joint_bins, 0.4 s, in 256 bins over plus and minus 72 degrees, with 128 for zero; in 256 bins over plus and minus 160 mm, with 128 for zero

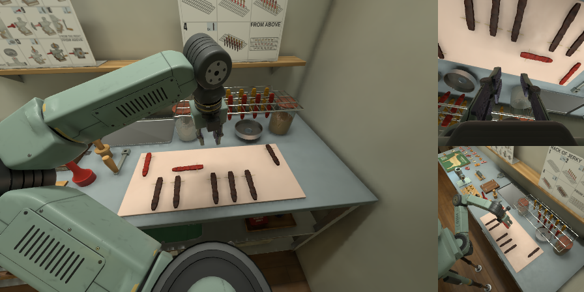R joints -67 110 55 125 69 98 -80, 601 -17 172, 29 1 -96, -22 97 -6, 38. Torso joints 561. Base. Head -6 43. Camera 238 -9 476, 73 -8 -68, -11 -99 0

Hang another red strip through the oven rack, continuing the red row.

125 130 146 124 121 121 58 80 127 128 128 128 128 128
